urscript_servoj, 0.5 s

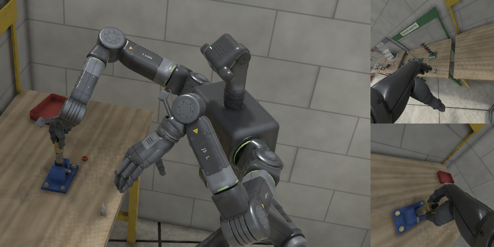R joints 119 42 -125 102 -99 98 -42, 481 -321 162, 0 0 -100, 10 -99 0, 22, tips 15 27 124, 24 63 126, 6 64 125, -10 41 57, -22 41 52. L joints 111 49 -52 105 84 -115 51, 418 245 458, 0 0 -100, -100 0 0, 96, tips 15 12 123, 21 -106 124, 4 -106 125, -13 -107 122, -28 -104 102. Torso joints 277. Base. Camera 852 1203 1381, -40 -71 -58, -90 43 10
servoj([2.0707, 0.7331, -2.1790, 1.7782, -1.7352, 1.7040, -0.7275]) # right
rq_move(197) # right
set_thumb([0.015, 0.027, 0.124]) # right
set_index([0.024, 0.063, 0.126]) # right
set_middle([0.006, 0.064, 0.125]) # right
set_ring([-0.010, 0.041, 0.057]) # right
set_little([-0.022, 0.041, 0.052]) # right
servoj([1.9398, 0.8519, -0.9107, 1.8303, 1.4574, -2.0143, 0.8855]) # left
rq_move(0) # left
set_thumb([0.015, 0.012, 0.123]) # left
set_index([0.021, -0.106, 0.124]) # left
set_middle([0.004, -0.106, 0.125]) # left
set_ring([-0.013, -0.107, 0.122]) # left
set_little([-0.028, -0.104, 0.102]) # left
set_torso([0.277])
set_base([0.000, 0.000, 0.0000])

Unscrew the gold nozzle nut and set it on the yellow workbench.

servoj([2.1181, 1.1074, -2.1555, 2.0624, -2.1023, 1.2113, -1.6882]) # right
rq_move(236) # right
set_thumb([0.016, 0.039, 0.121]) # right
set_index([0.023, 0.056, 0.123]) # right
set_middle([0.006, 0.059, 0.123]) # right
set_ring([-0.010, 0.042, 0.056]) # right
set_little([-0.021, 0.041, 0.052]) # right
servoj([1.9402, 0.8516, -0.9110, 1.8289, 1.4564, -2.0143, 0.8841]) # left
set_base([0.000, 0.000, -0.0002])
